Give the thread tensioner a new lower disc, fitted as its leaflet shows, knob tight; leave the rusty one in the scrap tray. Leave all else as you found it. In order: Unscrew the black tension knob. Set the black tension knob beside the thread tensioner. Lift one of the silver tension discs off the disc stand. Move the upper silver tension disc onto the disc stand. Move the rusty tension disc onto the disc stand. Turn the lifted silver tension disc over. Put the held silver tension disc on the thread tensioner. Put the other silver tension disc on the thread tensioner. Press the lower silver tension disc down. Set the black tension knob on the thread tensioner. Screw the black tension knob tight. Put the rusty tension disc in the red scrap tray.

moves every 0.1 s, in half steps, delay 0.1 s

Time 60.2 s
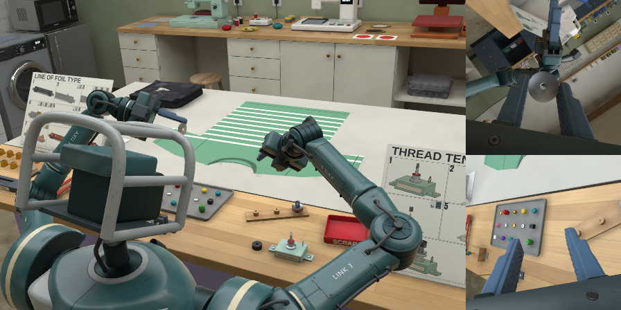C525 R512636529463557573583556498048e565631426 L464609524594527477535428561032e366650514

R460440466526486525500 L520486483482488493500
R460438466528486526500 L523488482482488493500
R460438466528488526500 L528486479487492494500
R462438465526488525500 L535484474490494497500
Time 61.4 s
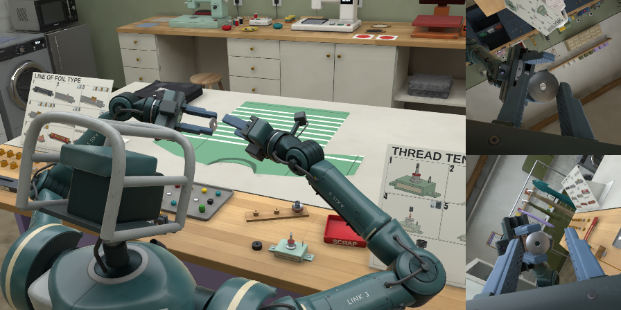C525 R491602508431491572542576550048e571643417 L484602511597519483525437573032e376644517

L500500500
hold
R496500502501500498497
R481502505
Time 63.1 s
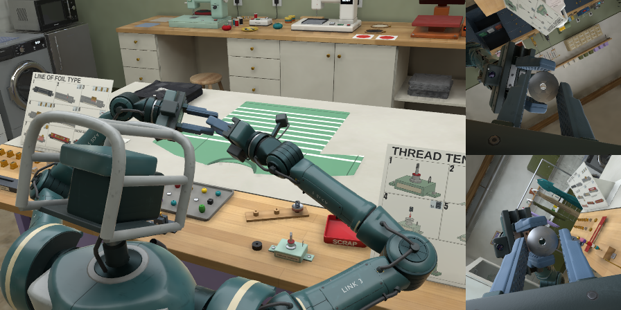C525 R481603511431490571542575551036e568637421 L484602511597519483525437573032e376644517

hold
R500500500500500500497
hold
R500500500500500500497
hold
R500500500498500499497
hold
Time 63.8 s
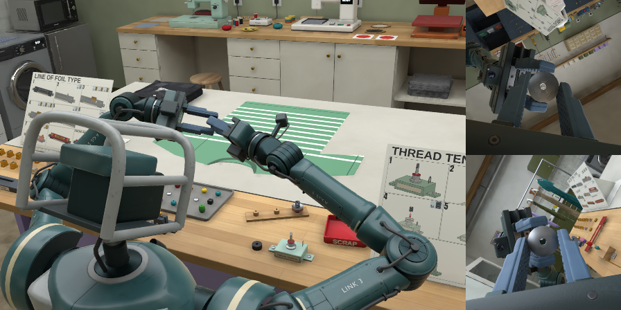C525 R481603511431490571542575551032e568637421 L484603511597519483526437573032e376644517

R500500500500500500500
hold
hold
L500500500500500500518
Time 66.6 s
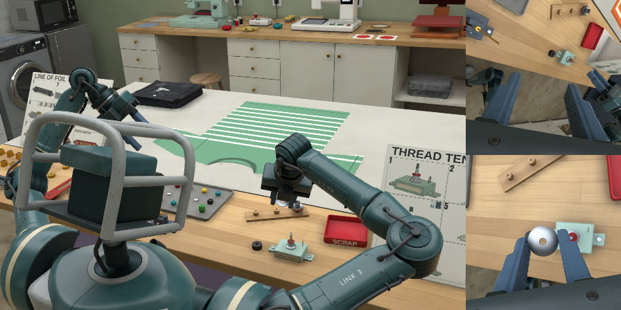C525 R521653501497587549597514482032e568625415 L438622535564577491575436486050e364638512

R521548494483506480500
R515550494489504488500
R510554495e504510498
R505556497
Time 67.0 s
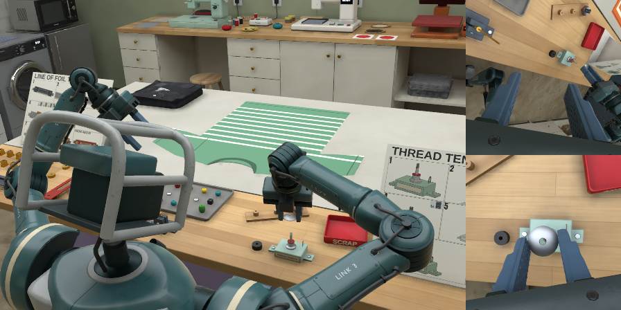C525 R526665500509592539597500477032e567625419 L438622535563577491576436486050e364638512

R501546498
R500528500
hold
hold
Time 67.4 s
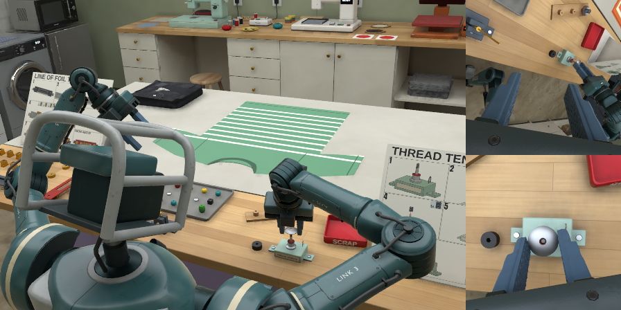C525 R526672500509591539597500477032e568628419 L438622535563577491575436486050e364638512

hold
R500500500
R500502500
R498506499
R498510499
R500510500
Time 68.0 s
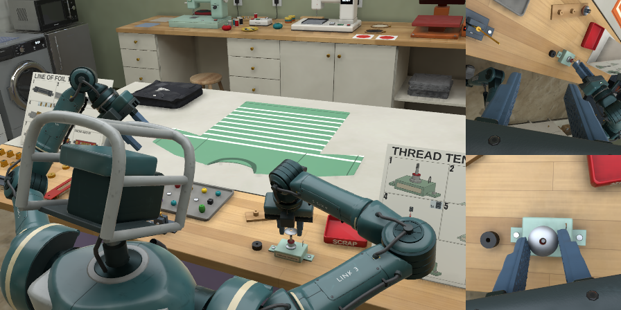C525 R526673499509591539597500477032e568628419 L438622535563577491575436486050e364638512

R500510500
R500510500
R500512500
R500512500
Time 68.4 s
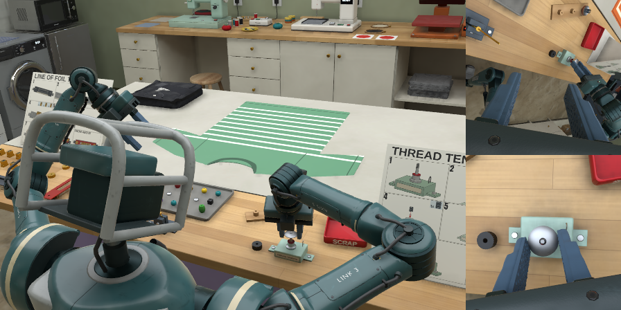C525 R526675500509592539597500477032e568629419 L438622535563577491575436486050e364638512

R500510500
R500510500
R500510500
R500510500
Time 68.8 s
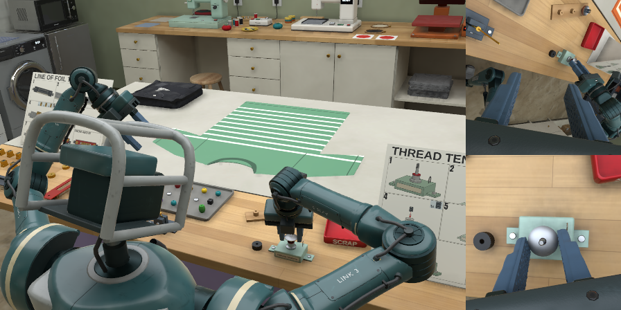C525 R526677500509591539597500477032e568630419 L438622535563577491575436486050e364638512

R500512500
R500512500
R500510500
R500508500
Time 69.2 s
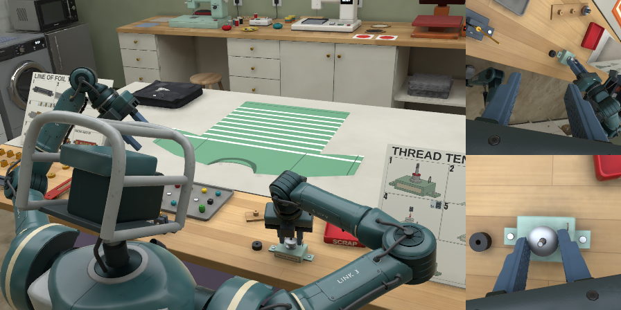C525 R526679500509592539597500477032e568631419 L438622535563577491576436486050e364638512

R500508500
hold
hold
R500504500500500500509 L506502508507504504500
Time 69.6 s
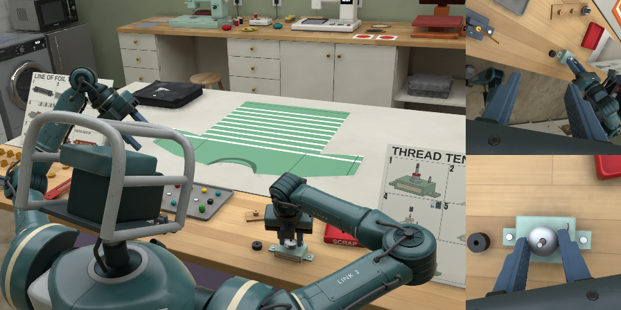C525 R526680500509591540597500477032e568632419 L438622535564577491575436486050e364638512

R500500500 L514506514515508507500
R500476500 L523508522521510512500e525480508
R500448503500500500504 L528508526524512515500e525472505
R503426518 L528508529528514516500e529470506
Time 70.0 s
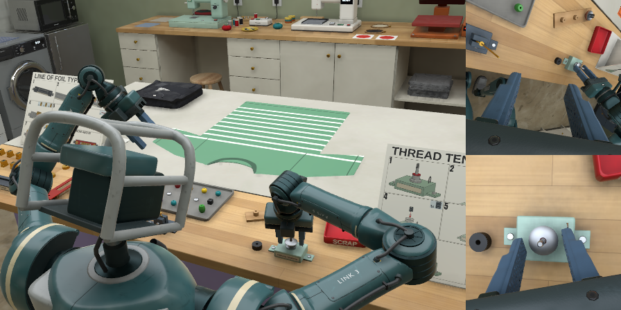C525 R526675500509591540597500477045e568630419 L442623539557582497579445473050e368634514

R506426539500498497500 L528510529528514516500e527474505
R510452572498496493500 L530510530528514516500e524472502
R514486595499494489500 L530508530527512515500
R516508608499494489500 L528508532528512513500
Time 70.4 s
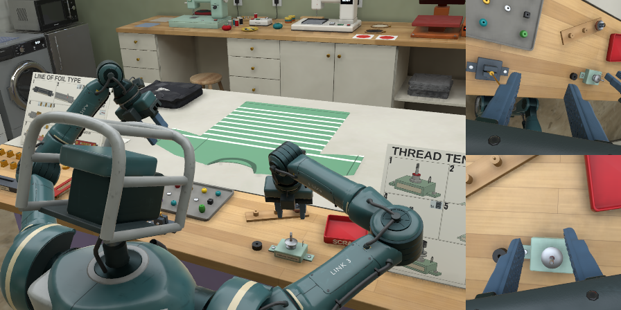C525 R528665513512591539598495480045e562625429 L448625545547588509581461455050e374629514

R518512612499494489500 L530508530530514515500
R518510612499494489500 L530508530528514516500
R519512608500494487500 L530508530528514516500
R519524595500496487500 L530506530527514515500
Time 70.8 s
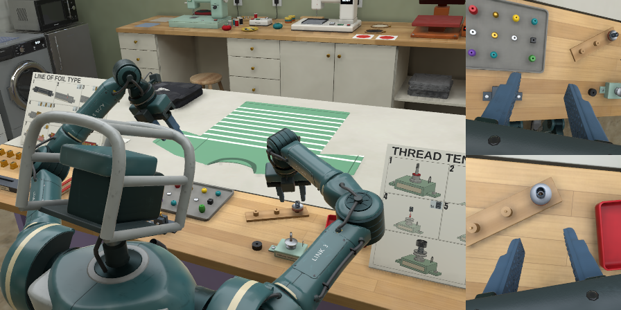C525 R530666533517591538598489484045e552626441 L454627551540589521579478443050e379627515

R518538575501496490500 L528504529527512515500
R515548544 L523504525524510512500
R511548517 L519504518518508510500
R507532504 L511502509509504505500
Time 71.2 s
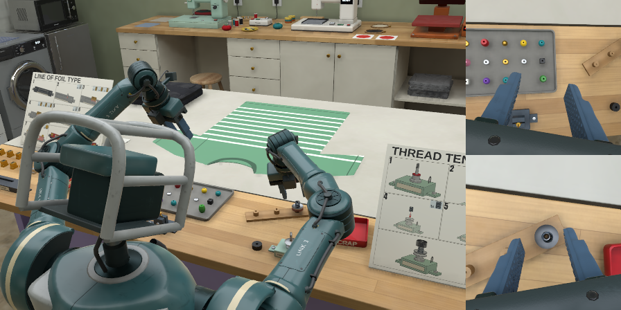C525 R534675546520590538598484486045e541632453 L459628557533588535575499433050e385625516

L503500503
R500502500
hold
R500504500500500500497
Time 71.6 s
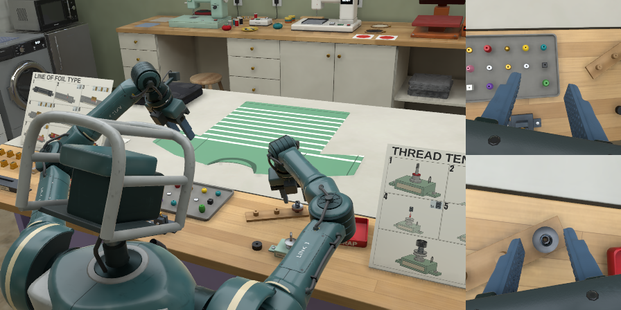C525 R534677547521590538598484486045e542633453 L460628557532588536574500433050e386625516

R503516500
R504528498
R506532500
R504526498
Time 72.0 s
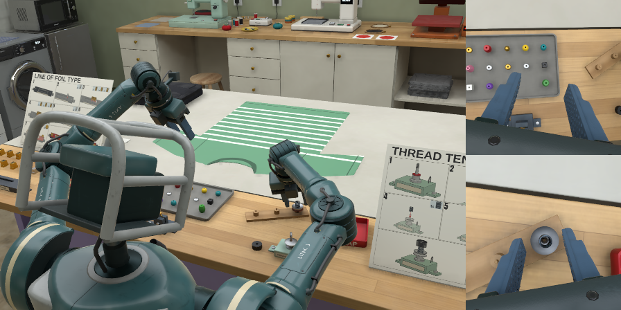C525 R535681546520590538598484486042e543635452 L460628557532588536574500433050e386625516

R503516500
R503508500
hold
R500500500
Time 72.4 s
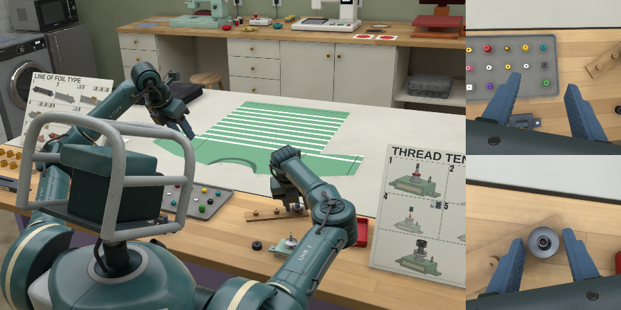C525 R535684546520590538598484486042e543636452 L460628557532588536574500433050e386625516

R500500500500500500497
hold
R500500500
R500500500500500500497
hold
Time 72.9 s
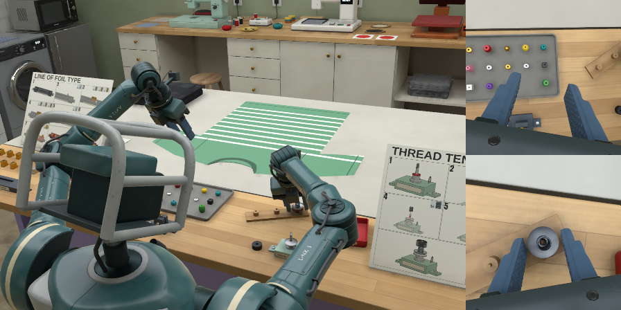C525 R535684546520590538598484486036e543636452 L460628557532588536574500433050e386625516

R500500500500500500497
hold
R500500500500500500497
hold
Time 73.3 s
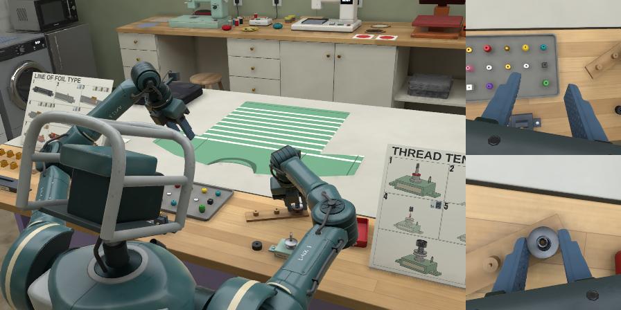C525 R535684546520590538598484486033e543636452 L460628557532588536574500433050e386625516

hold
hold
R500500500
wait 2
R500486500
R500468500
R498450496
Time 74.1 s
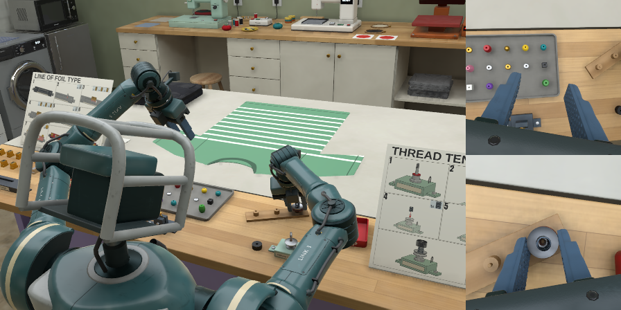C525 R535683546520590538598484486032e543636452 L460628557532588536574500433050e386625516

R494446482
R490452453500502500500e531462466
R485466422500504500500
R482478404500506500500
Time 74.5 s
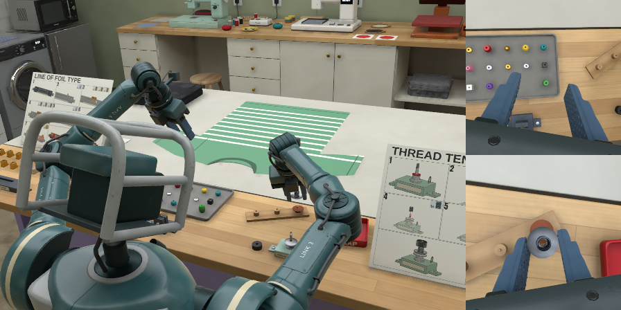C525 R534672540521590538597483485032e549628446 L460628557532588536574500433050e386625516

R479484398497506500500
R479486398497506500500
R477486400499506502500
R479488404499506502500
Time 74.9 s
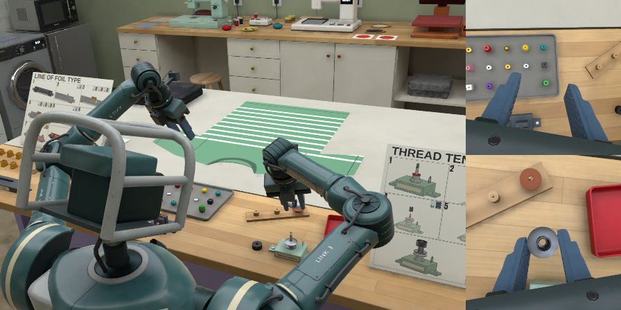C525 R530668519523590538597483481032e559624433 L460628557532588536574500433050e386625516

R481490411
R484500429497504500500
R489512448
R495524472e509502486
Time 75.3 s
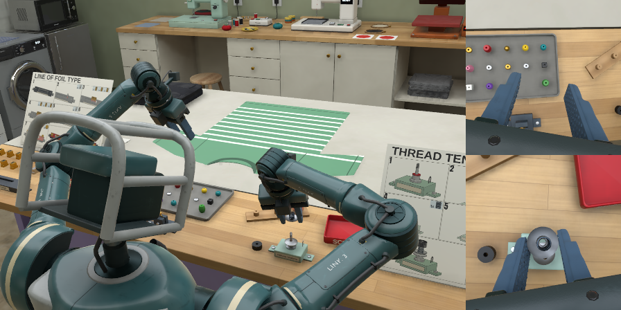C525 R526667502524590537596483478032e563623425 L460628557532588536574500433050e386625516

R498530487e505504494
R498520496
R498510499
hold
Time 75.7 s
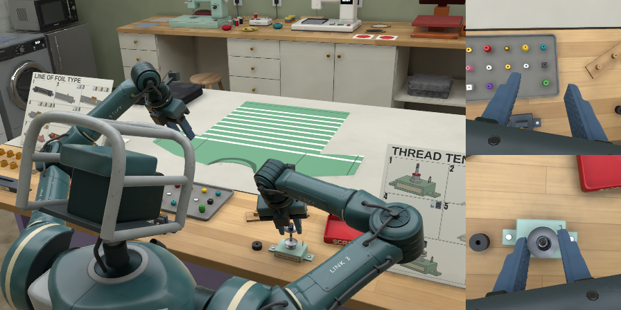C525 R526672500524590536596483478032e564624424 L460628557532588536574500433050e386625516

hold
hold
R502502501
R503504500
R501506498
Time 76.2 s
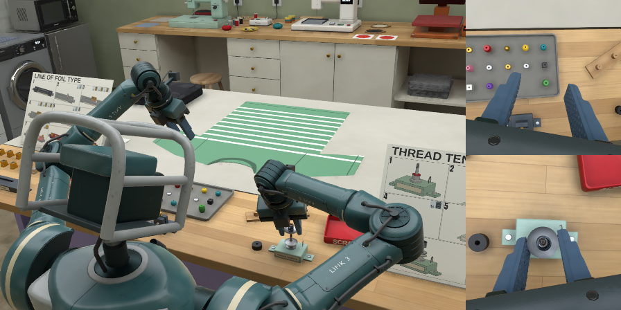C525 R526672500524590536596483478032e564624424 L460628557532588536574500433050e386625516

R500508500
R500510500
R500510500
R500510500
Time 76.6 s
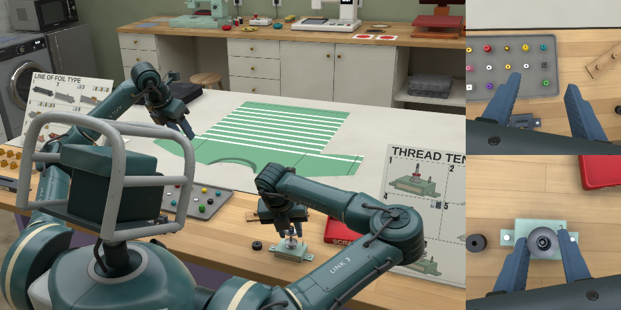C525 R526674500524590536596483478032e564625424 L460628557532588536574500433050e386625516

R500510500
R500510500502502504500
R500510500502502507500
R500508500502500510500
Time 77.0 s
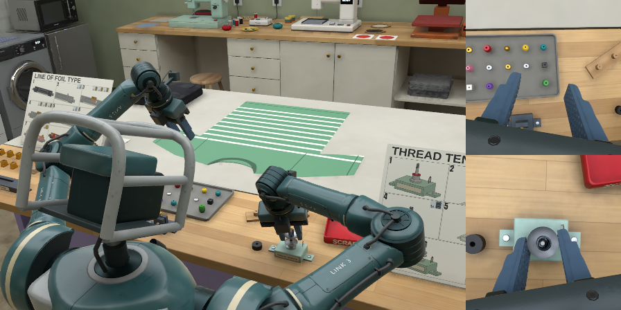C525 R526676500522590537596486477032e565626424 L460628557532588536574500433050e386625516

R500510500502500510500
R500510500504500511500
R500510500502500510500
R500508500502500507500
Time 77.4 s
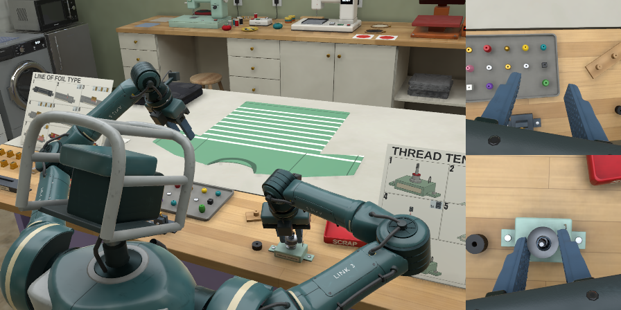C525 R526678500515591539597494477032e567629421 L460628557532588536574500433050e386625516

R500506500500500503500
hold
R500500500500500500500
hold
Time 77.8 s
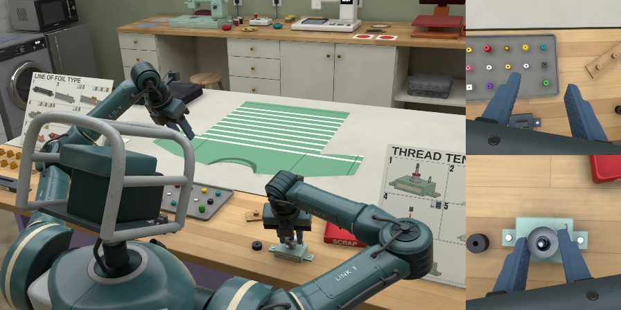C525 R526678500514591539597495477032e567630420 L460628557532588536574500433050e386625516

hold
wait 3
R500500500498500499509
hold
hold
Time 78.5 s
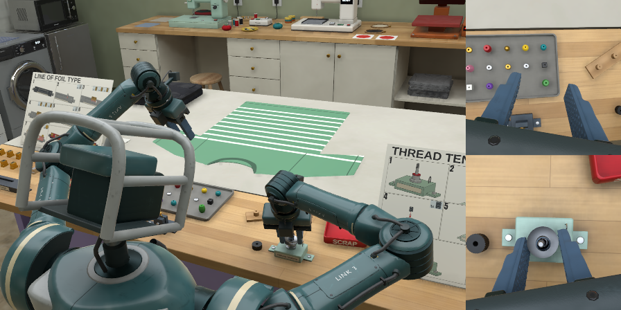C525 R526678500514591539597495477041e567629421 L460628557532588536574500433050e386625516

R500492500
R500478500
R500462500
R500448500500500500503
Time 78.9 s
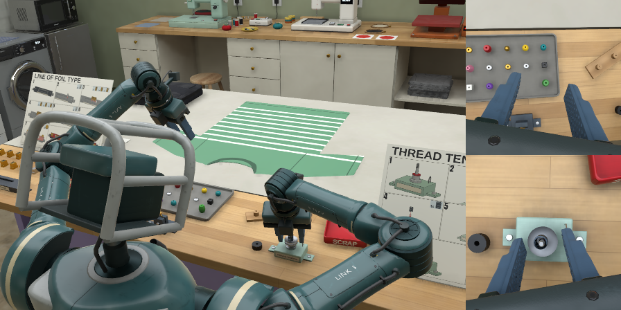C525 R526676500514591539597495477041e567628421 L460628557532588536574500433050e386625516

R488450505490500505500
R468458513477500509500
R448478519467500511500
R437492522464500514500
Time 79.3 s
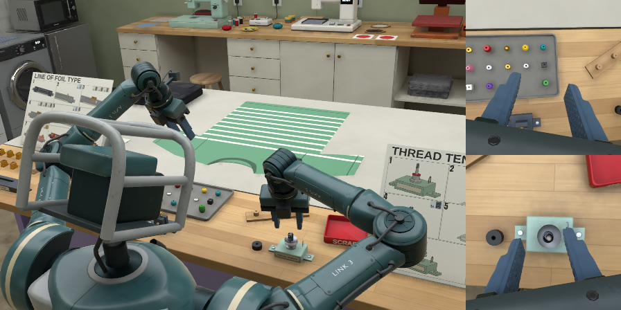C525 R522666501510595529597496477044e561623428 L460628557532588536574500433050e386625516

R434508525464500514500
R438516524466498513500
R448526519472472508500
R463534516487434502500
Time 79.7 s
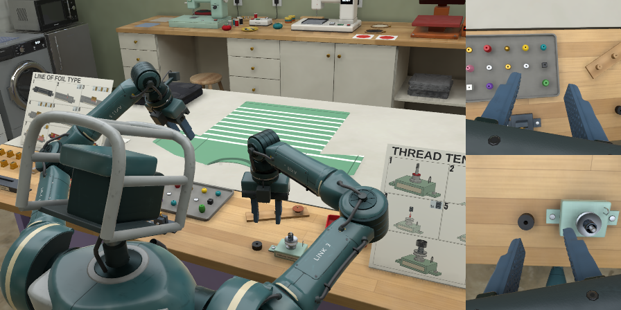C525 R508668506501600503598500480044e549625444 L460628557532588536574500433050e386625516

R479544509499406502500
R490548505504394501500
R499544502504396501500e507522501
R500536500503394500500e506518500
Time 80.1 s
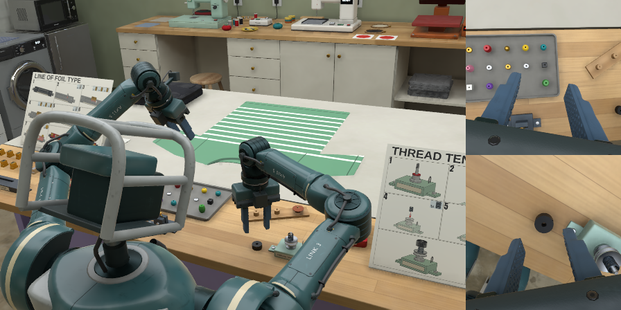C525 R504676508500600500593500536044e548630447 L460628557532588536574500433050e386625516

R500522500500420500500
R500510500500462500500
hold
hold
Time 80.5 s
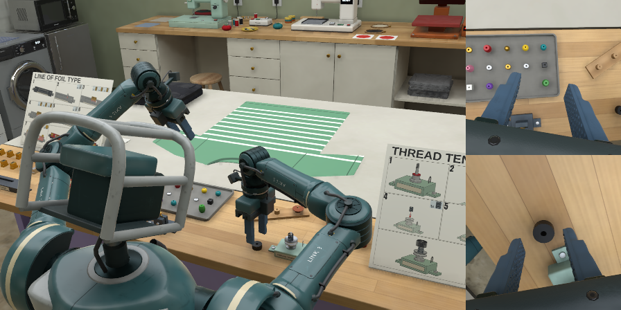C525 R504681508500600500561500579044e549633447 L460628557532588536574500433050e386625516

R500516500500500500490
R500530500
R500536500
R500528500
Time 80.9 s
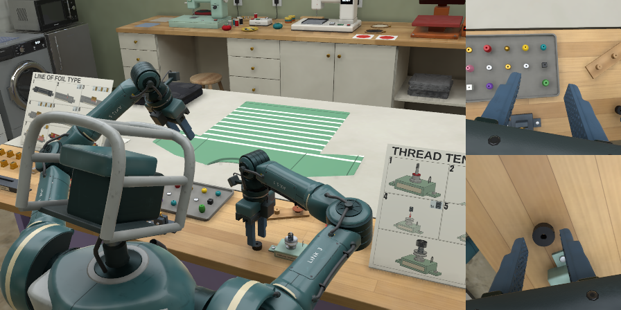C525 R504685508500600500560500580034e549635447 L460628557532588536574500433050e386625516

R501518498
R500508500
R500502500
hold
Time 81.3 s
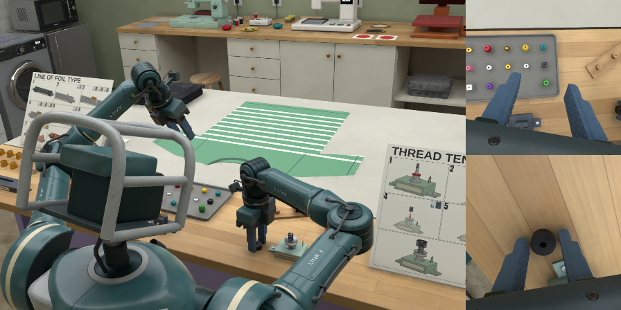C525 R505688508500600500561500580034e549636447 L460628557532588536574500433050e386625516

R500500500500500500466
hold
hold
hold
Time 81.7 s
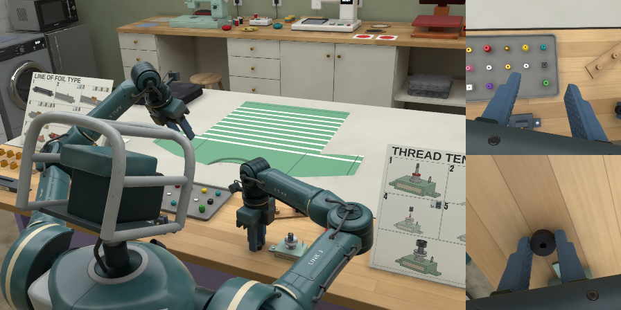C525 R505688508500600500561500580024e549636447 L460628557532588536574500433050e386625516

hold
hold
R500486500
R500470500502492501500
R500450500502456501500
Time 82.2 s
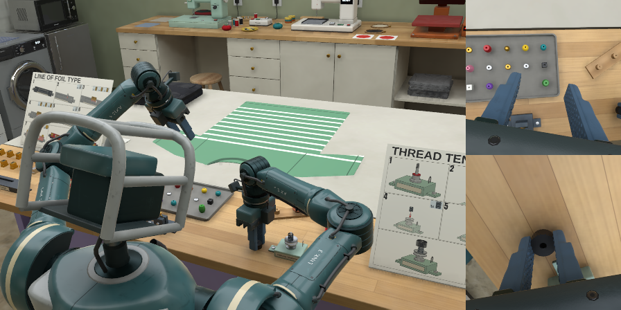C525 R504685508500600500559500581023e549635447 L460628557532588536574500433050e386625516

R500440500502414501500
R502430501502390501500
R508430496502386501500
R527440489503388500500
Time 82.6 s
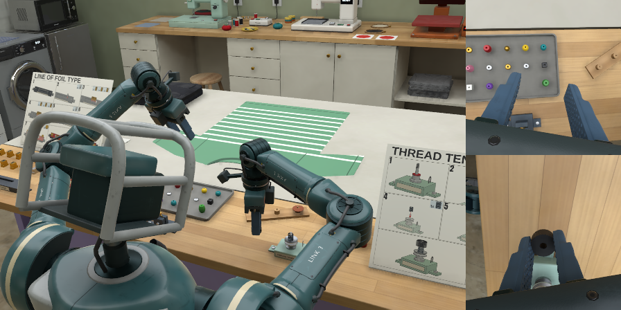C525 R505672508499600500493500600023e548631447 L460628557532588536574500433050e386625516

R547456482503388500500
R561478478502388501500
R566492475502386501500e536494460
R562500476503388500500e534492460
